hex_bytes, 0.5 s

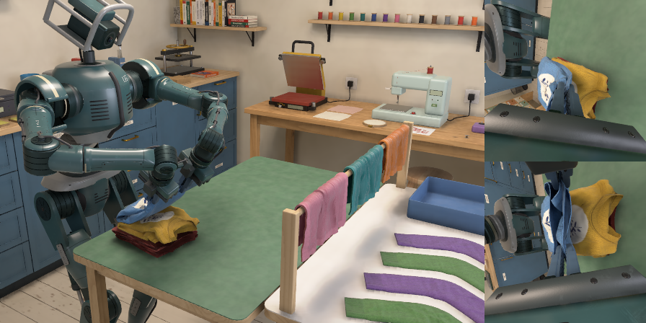R -258 587 1344, -28 77 57, 73 56 -39, 6. L -185 592 1439, -47 83 32, 68 56 -47, 6. Base. Camera 1534, 0 33 94, 100 0 0

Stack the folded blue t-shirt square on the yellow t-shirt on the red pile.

7C78D388B86981D819F5C8058D288385D7FD806F10800800800
